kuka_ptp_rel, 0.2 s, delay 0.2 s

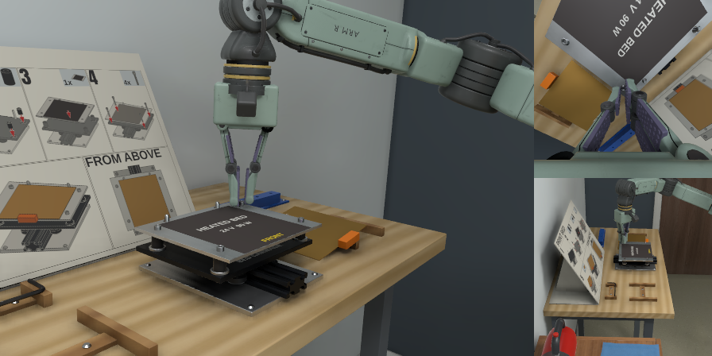R joints -17 106 -83 77 -76 100 -72, 539 490 84, 0 1 -100, 19 98 1, 7. Torso joints 585. Base. Camera -159 628 259, 95 -24 -21, -23 -97 5

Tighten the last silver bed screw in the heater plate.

PTP_REL {A1 0.44, A2 1.59, A3 -1.70, A4 0.75, A5 1.92, A6 -1.54, A7 25.63}
GRIP(0.0)
